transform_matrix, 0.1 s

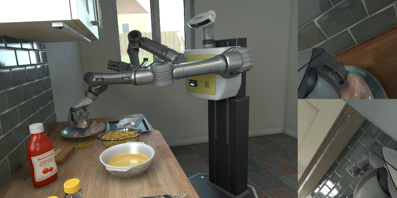R 504 -219 317, 63 77 11, 72 -63 28, 104, tips 9 -10 133, 25 112 135, 7 113 135, -11 113 131. L 760 -222 39, 1 -6 -100, -98 18 -2, 32, tips 14 -24 134, 26 -72 135, 7 -73 135, -11 -46 60. Camera 1036 889 370, -52 -83 -20, -84 54 -6
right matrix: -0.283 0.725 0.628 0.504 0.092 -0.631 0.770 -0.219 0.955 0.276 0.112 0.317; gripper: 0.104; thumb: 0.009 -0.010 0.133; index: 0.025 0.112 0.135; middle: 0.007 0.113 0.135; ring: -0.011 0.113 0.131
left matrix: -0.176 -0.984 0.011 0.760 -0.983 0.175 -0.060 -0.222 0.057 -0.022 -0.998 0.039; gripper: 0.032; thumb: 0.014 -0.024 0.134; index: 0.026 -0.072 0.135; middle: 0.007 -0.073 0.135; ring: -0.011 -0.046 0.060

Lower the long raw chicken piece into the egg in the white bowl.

right matrix: -0.284 0.725 0.628 0.504 0.094 -0.631 0.770 -0.219 0.954 0.278 0.111 0.317
left matrix: -0.177 -0.984 0.011 0.757 -0.983 0.176 -0.059 -0.221 0.056 -0.021 -0.998 0.060; gripper: 0.019; thumb: 0.015 -0.037 0.131; index: 0.025 -0.065 0.134; middle: 0.007 -0.066 0.133
